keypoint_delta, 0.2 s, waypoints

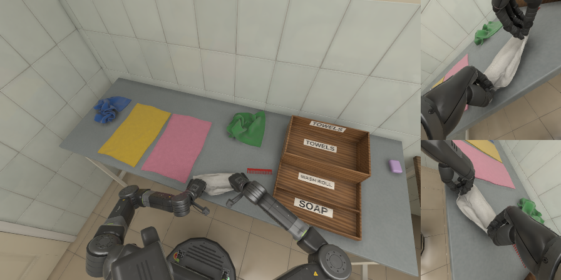R 48 954 323, 0 100 0, -48 0 87, 0, tips 14 50 120, 17 58 126, 3 55 125, -12 49 122, -27 52 109. L -115 997 329, 6 99 14, -40 15 -90, 0, tips 15 -47 120, 18 -58 125, 4 -54 123, -12 -52 122, -27 -54 109. Base. Camera 1010, -6 84 54, 100 7 0

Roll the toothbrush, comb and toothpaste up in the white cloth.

R500500500t504520489i502480491m501491496r500500500l500500500 L501495503500500497500500497t504480489i502519492m501505498l500499500 B500500500
